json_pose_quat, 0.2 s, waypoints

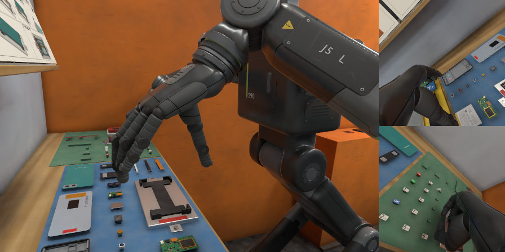R 404 -345 49, 1 -6 -100, 100 -3 1, 3, tips 17 34 106, 18 60 108, 6 43 74, -10 40 66, -21 39 59. L 431 318 187, 0 0 -100, -100 0 0, 96, tips 15 12 123, 21 -106 124, 4 -106 125, -13 -107 122, -28 -104 102. Base. Camera 503 635 316, -30 -93 -23, -95 30 3
{"right": {"position": [0.404, -0.345, 0.049], "rotation": [0.024, 0.719, 0.694, -0.019], "gripper": 0.003, "thumb": [0.017, 0.034, 0.106], "index": [0.018, 0.060, 0.108], "middle": [0.006, 0.043, 0.074], "ring": [-0.010, 0.040, 0.066], "little": [-0.021, 0.039, 0.059]}, "left": {"position": [0.431, 0.318, 0.187], "rotation": [0.002, 0.707, -0.707, -0.002], "gripper": 0.096, "thumb": [0.015, 0.012, 0.123], "index": [0.021, -0.106, 0.124], "middle": [0.004, -0.106, 0.125], "ring": [-0.013, -0.107, 0.122], "little": [-0.028, -0.104, 0.102]}, "base": [0.000, 0.000, 0.000]}

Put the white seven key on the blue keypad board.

{"right": {"position": [0.406, -0.307, 0.040], "rotation": [0.022, 0.716, 0.697, 0.006], "gripper": 0.004, "thumb": [0.018, 0.033, 0.106]}}
